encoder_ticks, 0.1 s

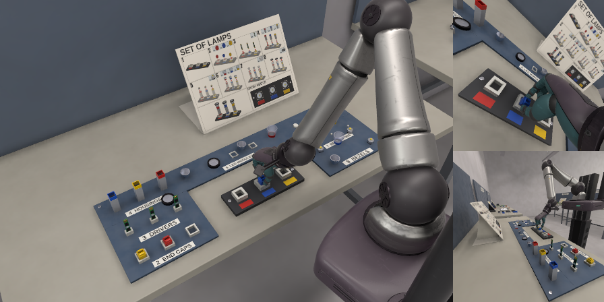R joints 38 56 34 127 -155 41 136, 471 -30 36, 3 0 -100, 99 -15 3, 7, tips 16 32 125, 15 63 126, 6 45 63, -10 43 56, -22 42 51. Torso joints 807. Camera -89 574 962, 55 -46 -70, -67 -75 -3
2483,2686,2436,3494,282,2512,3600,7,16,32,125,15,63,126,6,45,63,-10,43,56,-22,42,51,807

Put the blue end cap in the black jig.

2483,2687,2436,3494,280,2513,3600,6,16,31,125,15,64,126,6,44,63,-10,42,56,-22,42,51,807
